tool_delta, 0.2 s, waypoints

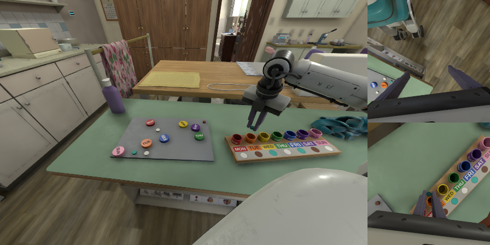R 296 349 392, 15 98 13, 65 1 -76, 17. L -392 180 39, 0 100 0, -85 0 -52, 128. Head -32 40. Camera 1364, 0 64 77, 100 0 0

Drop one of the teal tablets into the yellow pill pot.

R512535507499500505499 L500500500500500500500 E501501
